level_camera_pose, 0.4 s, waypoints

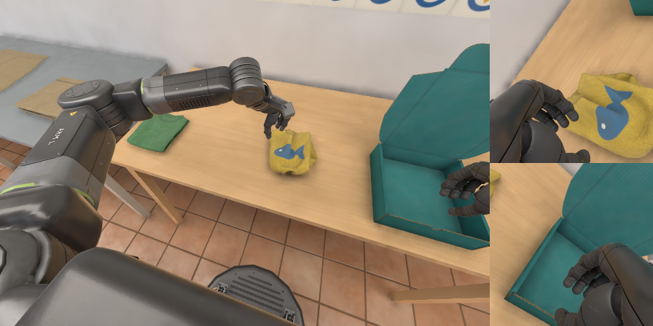R 414 364 168, 0 100 0, 32 0 95, 26, tips 15 26 124, 21 68 125, 4 67 126, -13 67 122, -28 70 109. L 85 412 428, 0 100 0, -73 0 -68, 37, tips 15 -21 125, 21 -73 125, 4 -73 126, -13 -73 121, -28 -75 109. Base. Head 18 51. Camera 566, -1 80 60, 100 2 0
R604591292500600500532500595026t500500500i500500500m500500500r500500500l500500500 L521603357500600500427500432037t500500500i500500500m500500500r500500500l500500500 B500500500 E500500

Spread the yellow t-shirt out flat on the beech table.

Rm500501500l500499500 L518599367500600499421500439038r500501500
